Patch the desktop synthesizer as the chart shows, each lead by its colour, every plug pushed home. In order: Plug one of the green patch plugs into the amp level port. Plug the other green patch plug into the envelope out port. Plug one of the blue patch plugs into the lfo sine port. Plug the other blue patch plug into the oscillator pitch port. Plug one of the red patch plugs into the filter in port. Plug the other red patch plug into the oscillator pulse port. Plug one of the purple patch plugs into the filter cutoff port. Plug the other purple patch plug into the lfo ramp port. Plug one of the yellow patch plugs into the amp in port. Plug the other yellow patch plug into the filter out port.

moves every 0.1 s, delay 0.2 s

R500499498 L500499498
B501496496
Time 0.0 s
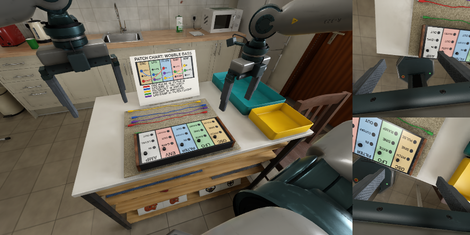C543 R557584360500600500586500551128e629504316 L443567333500600500586500551128e379516279 E470543

B504485487
B508471476
B511459466
B513450458
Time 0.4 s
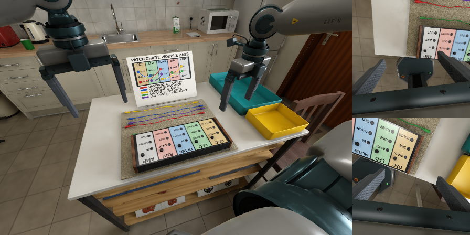C543 R558584361500600501586499551128e631504318 L444567333501600500586499551128e382516281 E470543

B514446454
B513447455
L498498496 B512453459
R497496495 B510462467
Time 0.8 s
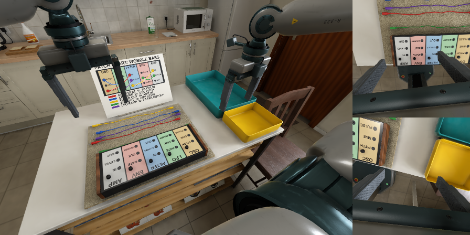C543 R557585360500600500586501551128e629504315 L443568333500600499586501551128e379516278 E470543

B506474478
B502488490
hold
hold
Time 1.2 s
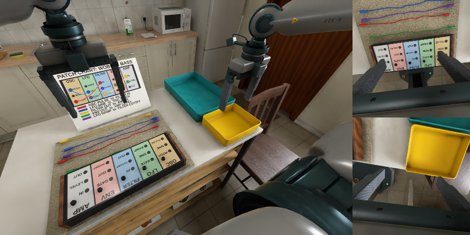C544 R556585360499600500586501551128e627503314 L442567332499600499586501551128e377516277 E470543

hold
hold
hold
hold
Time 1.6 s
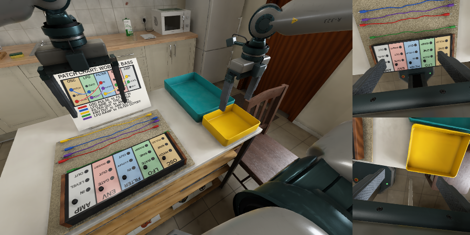C543 R557584361500600500586500551128e629504316 L443567333500600500586500551128e380516279 E470543

hold
hold
hold
hold
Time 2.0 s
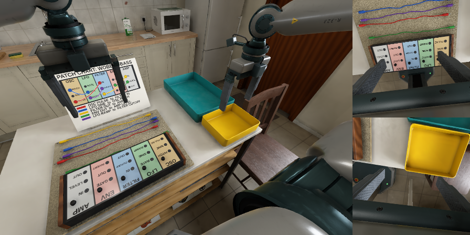C543 R557584360500600500586500551128e629504316 L443567333500600500586500551128e379516279 E470543

hold
hold
E507501
E530503
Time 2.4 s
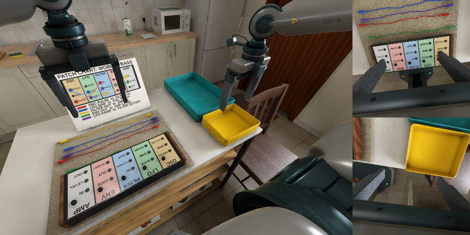C543 R557584360500600500586500551128e629504316 L443567333500600500586500551128e379516279 E470543

E562507
E592511
E609513
E605512
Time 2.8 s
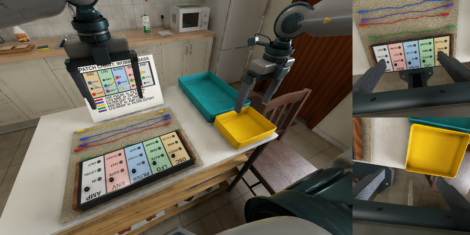C545 R583584346500600500595500532128e644503288 L466567343500600500595500532128e392516303 E482545

E582509
hold
hold
hold
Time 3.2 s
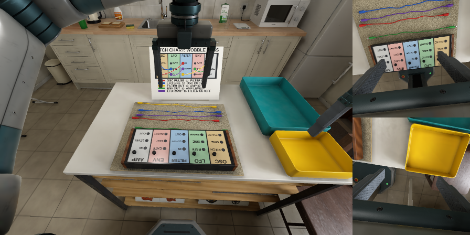C547 R620583307500600500600500494128e654503230 L510566348500600500600500494128e427515339 E504547

hold
hold
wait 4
R500500498500502500500
R500500498500503501500
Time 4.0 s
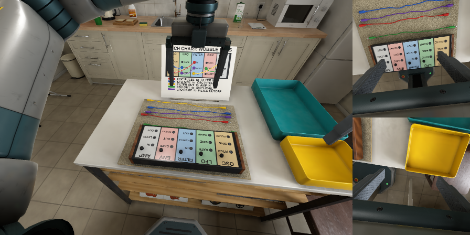C547 R622583304500600500600500491128e654503226 L513566348500600500600500491128e430515341 E506547

R501501497501505502500
R502502497501506502500
R503503496501508503500
R503504497501509503500
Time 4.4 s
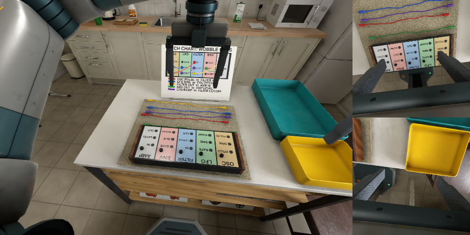C547 R622584304498600501599502486128e655504225 L513566348500600500600500491128e430515341 E506547

R503505497501511504500e507516493
R502507497501512505500e508519492
R502508496501513505500e509522492
R502509497501514506500e508522492
